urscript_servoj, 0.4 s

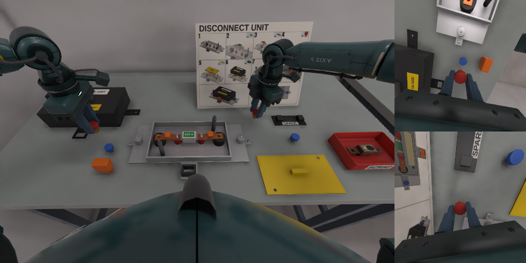R joints 97 34 -112 78 -80 74 -71, 546 -215 46, 0 0 -100, -93 -38 0, 26. L joints 111 63 -113 112 -83 83 138, 419 295 114, 0 0 -100, -100 -3 0, 26. Torso joints 400. Base. Head 0 50. Camera 106 0 458, 64 0 -77, 0 -100 0
servoj([1.6932, 0.6008, -1.9547, 1.3576, -1.3973, 1.2888, -1.2439]) # right
rq_move(195) # right
servoj([1.9315, 1.1042, -1.9671, 1.9513, -1.4457, 1.4457, 2.4072]) # left
rq_move(195) # left
set_torso([0.400])
set_base([0.000, 0.000, 0.0000])
set_head([-0.0009, 0.8727])

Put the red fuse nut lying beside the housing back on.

servoj([1.7273, 0.5512, -1.9020, 1.4962, -1.4147, 1.3354, -1.6903]) # right
rq_move(218) # right
servoj([1.9292, 1.1045, -1.9684, 1.9520, -1.4480, 1.4428, 2.4076]) # left
rq_move(216) # left
set_torso([0.402])
